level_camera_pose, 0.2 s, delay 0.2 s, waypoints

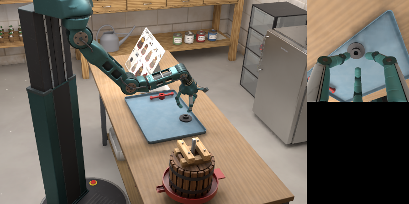R 201 1056 1706, -1 100 -1, -73 -1 -68, 45, tips 0 -31 152, 27 15 152, -27 15 152. Base. Camera 1143, 1 52 86, 100 -2 0
R550764677499600499427499432045t500500500i500500500m500500500 B500500500

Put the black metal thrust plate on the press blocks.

R550766678500600500427500432046
